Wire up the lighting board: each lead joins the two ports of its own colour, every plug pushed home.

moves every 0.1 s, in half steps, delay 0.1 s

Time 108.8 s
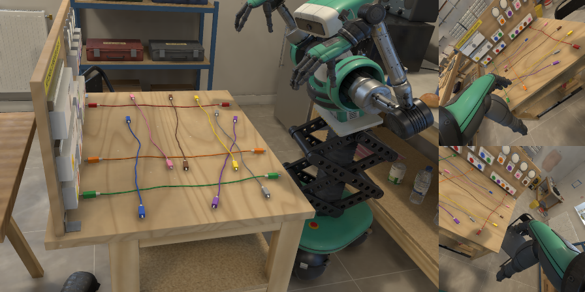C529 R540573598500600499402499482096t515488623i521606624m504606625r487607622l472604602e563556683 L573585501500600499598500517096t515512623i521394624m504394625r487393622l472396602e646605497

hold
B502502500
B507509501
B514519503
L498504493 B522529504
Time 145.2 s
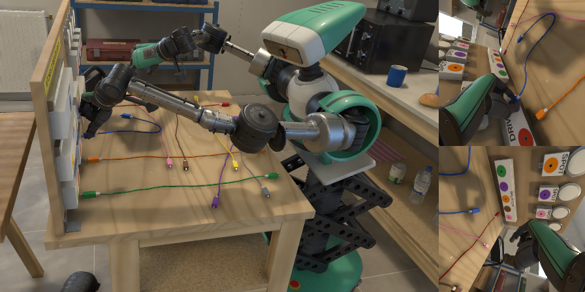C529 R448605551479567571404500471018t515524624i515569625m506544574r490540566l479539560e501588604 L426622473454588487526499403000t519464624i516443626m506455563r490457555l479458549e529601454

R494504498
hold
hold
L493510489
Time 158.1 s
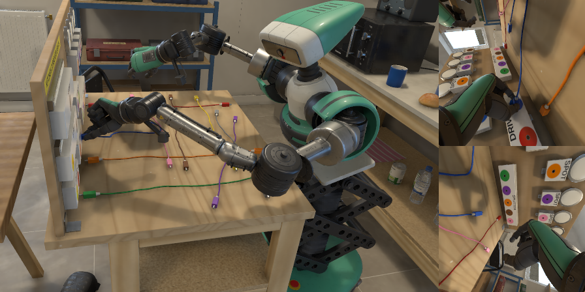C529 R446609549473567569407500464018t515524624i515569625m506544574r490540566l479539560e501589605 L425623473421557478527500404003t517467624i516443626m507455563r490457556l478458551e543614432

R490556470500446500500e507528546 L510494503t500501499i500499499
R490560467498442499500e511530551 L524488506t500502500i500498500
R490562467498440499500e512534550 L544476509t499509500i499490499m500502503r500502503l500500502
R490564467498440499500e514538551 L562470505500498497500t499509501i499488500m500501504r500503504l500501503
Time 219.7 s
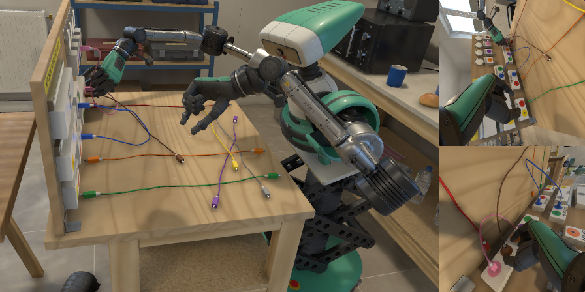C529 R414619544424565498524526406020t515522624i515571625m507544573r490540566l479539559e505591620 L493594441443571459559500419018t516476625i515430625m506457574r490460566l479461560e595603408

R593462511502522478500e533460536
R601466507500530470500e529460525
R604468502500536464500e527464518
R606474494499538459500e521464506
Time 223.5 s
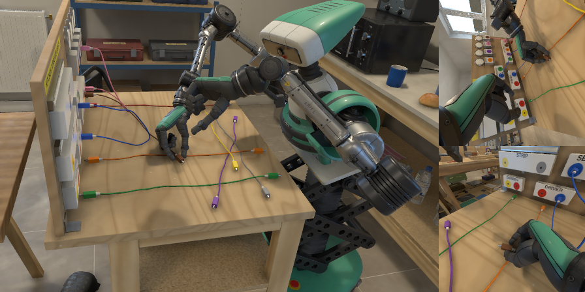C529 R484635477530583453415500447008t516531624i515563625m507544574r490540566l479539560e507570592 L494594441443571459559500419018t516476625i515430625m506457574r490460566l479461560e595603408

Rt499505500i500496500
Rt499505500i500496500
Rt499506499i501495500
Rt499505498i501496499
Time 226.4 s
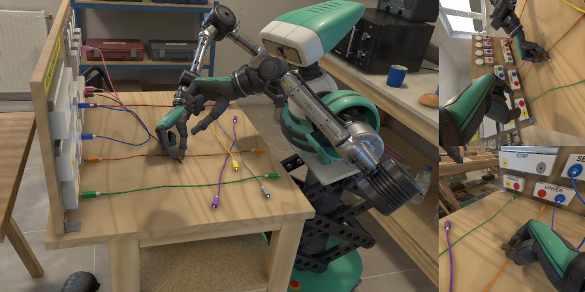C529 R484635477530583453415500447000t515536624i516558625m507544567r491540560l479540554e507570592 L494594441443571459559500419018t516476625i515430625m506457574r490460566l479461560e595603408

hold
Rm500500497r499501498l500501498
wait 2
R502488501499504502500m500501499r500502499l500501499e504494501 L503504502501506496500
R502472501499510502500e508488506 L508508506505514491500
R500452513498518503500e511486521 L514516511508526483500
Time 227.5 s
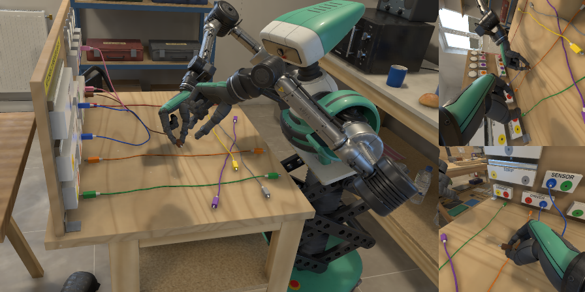C529 R483623482519583448407497462001t514536624i516558625m507545563r490542556l478542551e509568599 L497599445447582478537499407018t516476625i515430625m506457574r490460566l479461560e593604408

R485430592499538507500e514518577 L518530522505546464500e449498506
R484436596499540507500e515520572 L520532523503546464500
R484438596499540507500e517520563 L519530525500546464500
R484442599502540507500e516522558 L519534525498546463500
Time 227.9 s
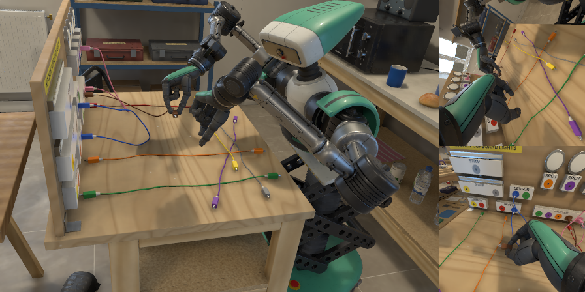C529 R479609499499583444401491488001t514536624i516558625m507545563r490542556l478542551e512571615 L501606450465593497505499400018t516476625i515430625m506457574r490460566l479461560e583603410

R481444599504538505500e515524549 L518534526495548464500
R479444600502538507500e519516545 L518532526491548465500
R480450598502538507500e516518538 L519534527489546466500
R477450598502540507500e516514532 L519532527484544468500e441494528
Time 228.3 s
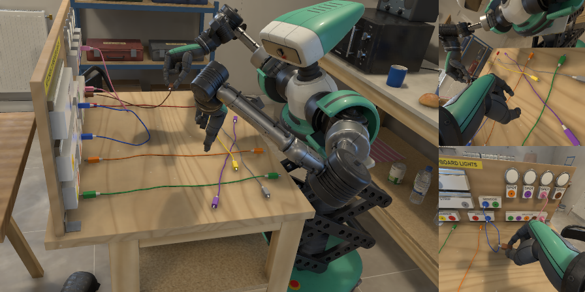C529 R474597522478582447403486519001t514536624i516558625m507545563r490542556l478542551e517576628 L507614456492600501468499405018t516476625i515430625m506457574r490460566l479461560e567603415

R474456596504538505500e509518525 L518536529483546469500e452468526
R467456596505538506500e511512521 L520534530480546470500e468426531
R461458596506538505500e514504518 L522534530478546473500e473404538
R454460596506540505500 L524534528475544473500e474400550
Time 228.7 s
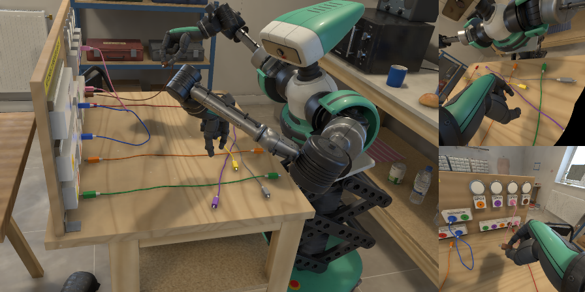C529 R467587542461581457412481543001t514536624i516558625m507545563r490542556l478542551e519579633 L511621462512599489439498420018t516476625i515430625m506457574r490460566l479461560e559592421

R447464591505540506500t503518494r500501500 L524536528474544475500e465410561
R437474585505540506500 L524538528473544476500e463424567
R426480577506540505500 L524538528470546480500e459440572
R414486565506540505500 L524534528468546483500e462450572
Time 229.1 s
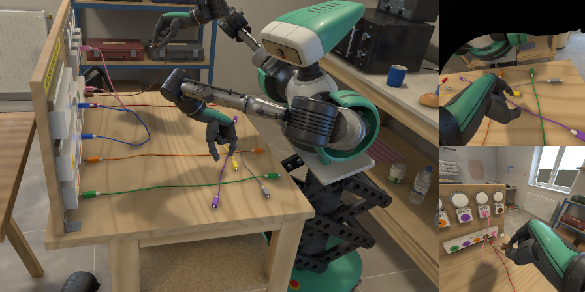C529 R456581560448581472428476565001t515536624i516558625m507545563r490543556l478542551e521578634 L516628467521592466417499444018t516476625i515430625m506457574r490460566l479461560e552576434

R407494552508540506500 L526532528468546486500e464460573
R397504534508540506500 L522516524471542488500e473456578
R391512517508540506500 L517500518473538489500e483452581
R390518501506538505500e454482409 L510484510481528493500e497452569
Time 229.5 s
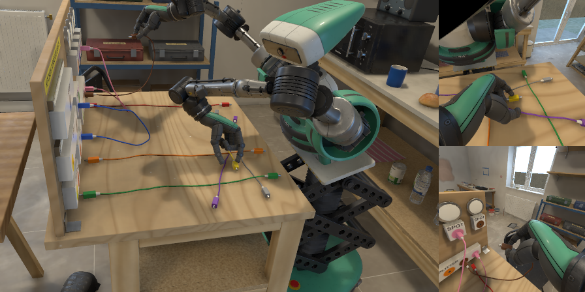C529 R439579570441580488446472579001t515536624i516558625m507545563r490543556l478542551e517576628 L520632471517581444405498469018t516476625i515430625m506457574r490460566l479461560e547570445

R393522491506536505500e454488396 L506480505488518496500e506460551
R407520483506530505500e458498394 L502482501e508474529
R419520480506524505500e465508402
R439516484503516502500 L500498500500500500500
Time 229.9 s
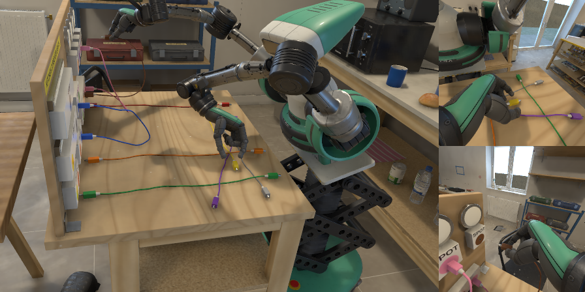C529 R416583570439579508470467589001t515536624i516558625m507545563r490543556l478542551e506575604 L521629472511574434401500483018t516476625i515430625m506457574r490460566l479461560e547561456

R460510487502510501500
R481504493
hold
hold
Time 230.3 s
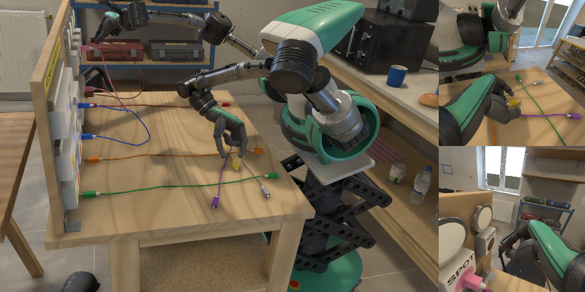C529 R409585568439578513476466591001t515536624i516558625m507545563r490543556l478542551e504576596 L521629472511574434401500484018t516476625i515430625m506457574r490460566l479461560e547561456

hold
L500500500
hold
hold
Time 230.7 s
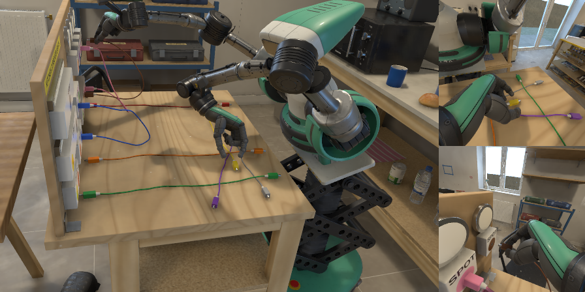C529 R409585568439578513475466591001t515536624i516558625m507545563r490543556l478542551e504576596 L521629472511574434401500483018t516476625i515430625m506457574r490460566l479461560e547561456

hold
hold
R503498500
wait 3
R492498494502508494500
R484496488505516491500
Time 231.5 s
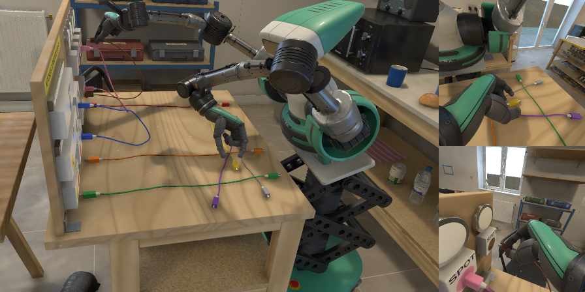C529 R409585568439578513475466591001t515536624i516558625m507545563r490543556l478542551e504576597 L521629472511574434401500483018t516476625i515430625m506457574r490460566l479461560e547561456

R484498485503512492500
R487500490
R488498499
R488498499
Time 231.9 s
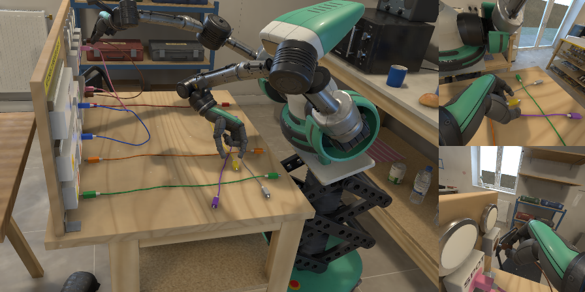C529 R406585566444581518480466592001t515536624i516558625m507545563r490543556l478542551e503577585 L520629472511574434401500483018t516476625i515430625m506457574r490460566l479461560e547561456

R488502496
R488504493
hold
R495502496500500500500
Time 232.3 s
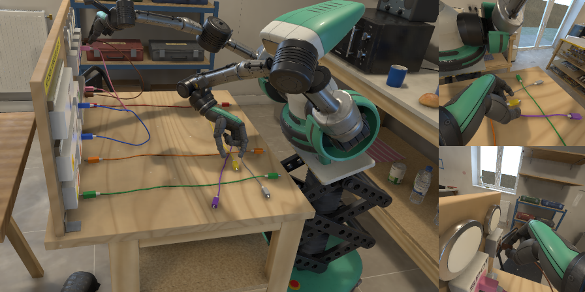C529 R404585565444581518481466592001t514536624i516558625m507545563r490543556l478542551e503579581 L521629472511574434401500483018t516476625i515430625m506457574r490460566l479461560e547561456

hold
hold
hold
hold
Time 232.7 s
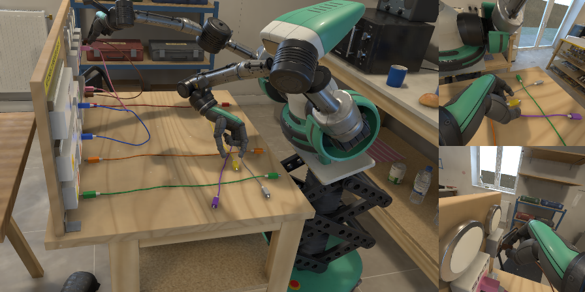C529 R404585565444581519481466592001t514536624i516558625m507545563r490543556l478542551e503579580 L521629472511574434401500483018t516476625i515430625m506457574r490460566l479461560e547561456

R491506495t505527488i505473487l500500501
R488508493t507534483i507467482
R485510491t507535483i507466481
R483512489
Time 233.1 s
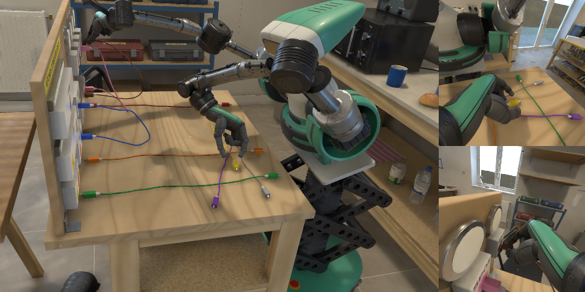C529 R403586565444581519481466592000t514537624i516558625m507545563r490543556l478542551e503579579 L521628472511574434401499483018t516476625i515430625m506457574r490460566l479461560e547561456

R481514488
R481516488
hold
R487512490
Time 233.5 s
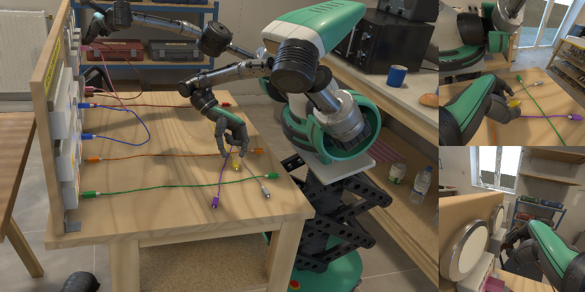C529 R402586565444581519482466592000t513538624i516559626m507545563r490543556l478542551e503581575 L521628473511574434401499484018t516476625i515430625m506457574r490460566l479461560e547561456

Rt507533483l501500499
hold
hold
R497506498t504517493i504480492 L507516498508498499500t500494500i500505500e502512474
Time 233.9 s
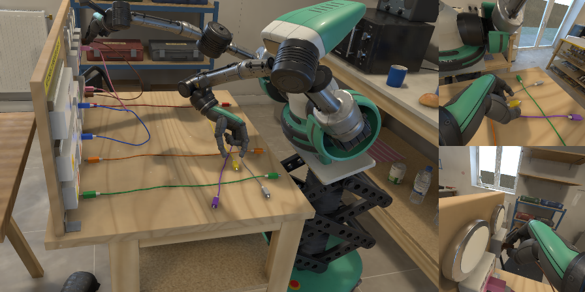C529 R402586564444580519482465592000t512539623i516560626m507545563r490543556l478542551e503581574 L521628473511574434401499483018t516476625i515430625m506457574r490460566l479461560e547561456

R503500502t500499500i500499500l500500501 L517530498516498499500e503524454
R503498502t500499500i499500500 L514536498i500505500e499526462
Rt499498500i499501500 L506530499504500501500t499495500i500505500
Rt500498500i500501499 L502518501t499496500i500505500
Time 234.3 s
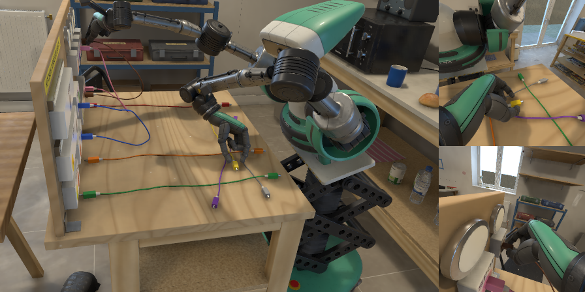C529 R402586564444581519481465592002t512537624i515562626m507545563r490543556l478542551e502580578 L523634472511579439402501483010t516471625i515435625m506456574r490460566l479461560e547566450

Rt500497500i500501499 L502508501t499495500i500505500
Rt501491500i499507499m500498503r500498503l500499501 Lt499495500i500505500
Rt502489501i499509500m500499503r500499503l501498505 Lt499494500i501505500
Ri500506500m499499507r500498506l500499503 Lt499493499i501505500
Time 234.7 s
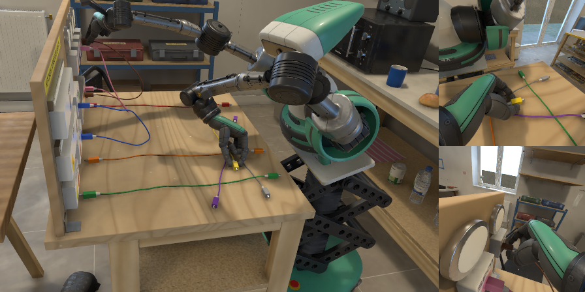C529 R402586565444581518480466592009t513531624i515566625m507544564r490542558l478541552e503580578 L523635473511579439402500483004t517467625i516440626m506456574r490460566l479461560e547566450

Rm499500506l501499506 Lt498495498i500504499
Rt501498500m499500506 L501502498t498489496i501510496m500500498r500500499l500500498
Rm500500502r500500502l501499504 Lt499483493i502516493m500500497r500500497
Rm500500502r500500502 Lt500480493i503518493l501500497
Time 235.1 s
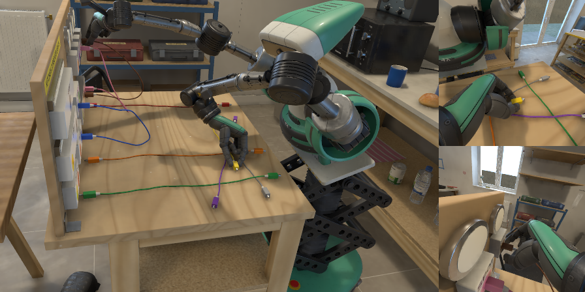C529 R402586565444581518480466592018t514524625i515570625m506544571r490541563l479540558e503580578 L524636473511579439402500483002t517466625i516442626m506456574r490460566l479461560e547566450

Rm500500502r500500502 Lm500500497r500500497
Rr500500502 Lm500500497r500500497l501499497
R506494502m500500502 L500498500500496500500m500500497
R514488501r500499501 L500490500500488500500m500500497r500500497l500500498
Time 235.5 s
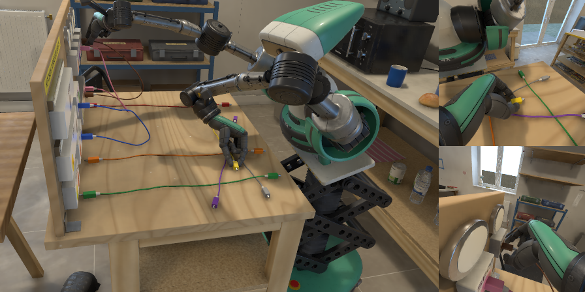C529 R402586565444581518481466592018t515524624i515570625m506543573r490541565l479539559e503580578 L523636473511579439402500483001t517465625i516443625m506456570r490460562l479461557e547566450

R529478502500498500500 L498478499499474502500t500485495i503515494m500500497r500500497l500500498e504512478
R543468503500496497500 L496464499499460504500t501490497i502510497m500500497l500500498e509510472
R550466504501488493500 L491462495498450503500t500492497i501508497m500500497r500499497l500499498e510512470
R549476505503476487500 L483466489498444503500m500500497l500499498
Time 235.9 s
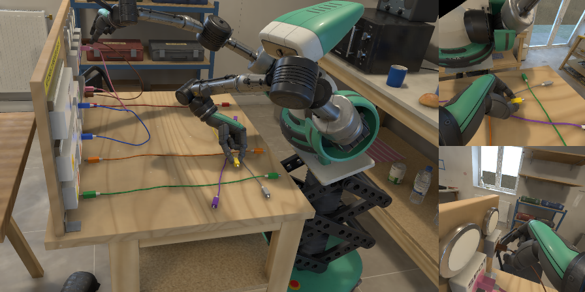C529 R408581565444581517478466591018t515524624i515570625m506543574r490540566l479539559e504575588 L523631472522579442407499463001t516465625i516442626m506456566r490460559l479460553e548568445

R542494507506464479500e519478583 L476480482496442502500
R534502509508456476500 L468488476496442502500t501491498m500499498r500499499l500499499e506524469
R532506507508450473500 L465494473495442504500e504536462
R531510506508448473500 L465498470496442502500e503546457
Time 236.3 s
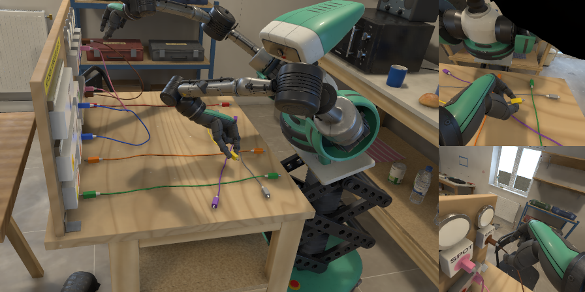C529 R417580566452587508452466581018t515524624i515570625m506543574r490540566l479539559e508572604 L519627469542578454429496429002t516465624i516442625m506455563r490459557l478459552e549573439

R529506505511448476500 L463496469496442502500r499499500e506544459
R531508506516448477500 L465496470496442502500t502489497i502510497e511544460
R531512506517448478500 L465498470495442504500t501491497i501508497e509546462
R530508503519448479500 L463496469494442501500e513538467
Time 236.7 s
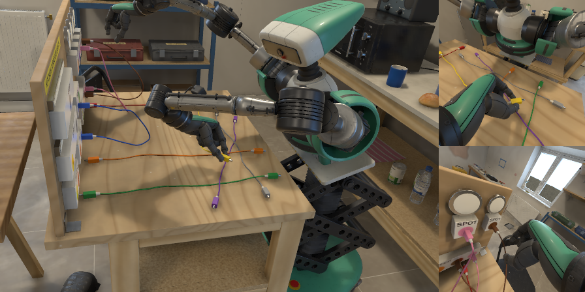C529 R423582567464593501424470558018t515524624i515570625m506543574r490540566l479539559e511573614 L513626464555577470459494409002t516465625i516442625m506455563r490458556l478459551e550579433

R530508503521448483500 L466498469494442501500t501491497i501510497e515530471
R533510503522448484500 L469498468496442499500t501492498i501509498e520530470
R532512504524448486500 L469498468496442499500i501509497
R532510502524448488500 L466498469496442499500
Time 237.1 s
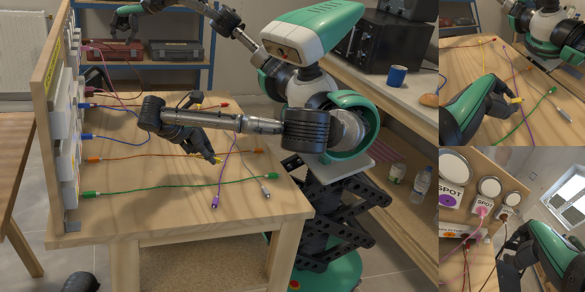C529 R430584568476597505405476518018t515524624i515570625m506543574r490540566l479539559e514576624 L506626458564577495504490401002t516465624i516441626m506455563r490458557l478459552e554588426

R532510502526448492500 L466496469494442501500e527514475
R534510501528448494500 L469496468496442499500e530516475
R536510503526448495500 L472496468496442499500e532518472
R536510503527448498500 L472498468496442499500e535514474
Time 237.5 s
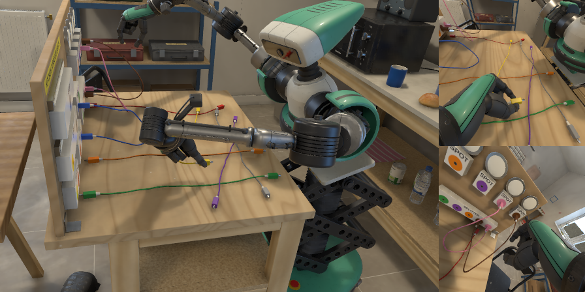C529 R437586568478596516404481479018t515524624i515570625m506543574r490540566l479539559e517579630 L499625452562576518543487411002t516465625i516442625m506455563r490458557l478459552e560590421

R535512504526448502500e508510519 L470498470497442498500e534516476
R536510503526448505500e521514534 L470494470498442496500e536516477
R538512504524448508500e525518537 L470496470498442496500t502490497
R538514504525448510500 L473498469497442498500t502491497
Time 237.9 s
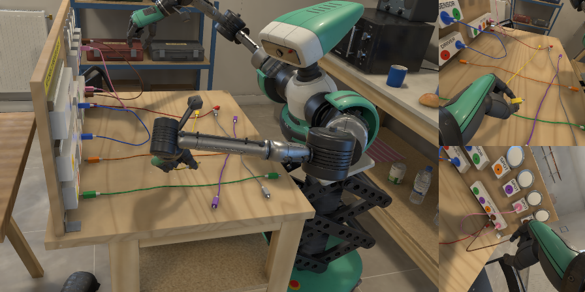C529 R443589569468592524419486443018t515524624i515570625m506543574r490540566l479539559e521582637 L493625447552575540574484435002t516465625i516442625m506455563r490458557l478459552e567593416

R538514504524448511500 L472498471497442498500t502489497i501510497r500499499
R538510504523448513500 L472496471498440496500t501492498i501509498
R538512507521448516500 L473496469498440496500
R538512507518448519500 L475496470498442496500i501509497e541496489
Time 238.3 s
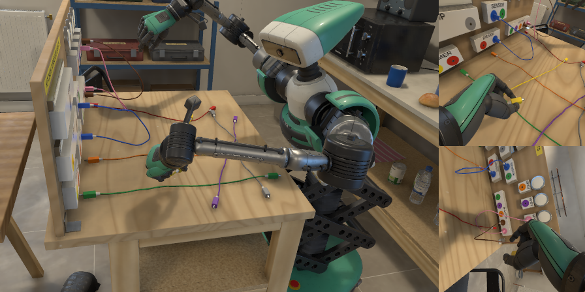C529 R449591570454585525441492419018t515524624i515570625m506543574r490540566l479539559e525587642 L487624442536575555592481465002t517465625i516441626m506455563r490457556l478459551e573594414

R537514508515448519500 L474498472498442496500e537496491
R535512507515450519500 L475496473501442496500e536494493
R528512506513458515500 L475498473501440496500
R520506503509470512500 L474494472502440497500
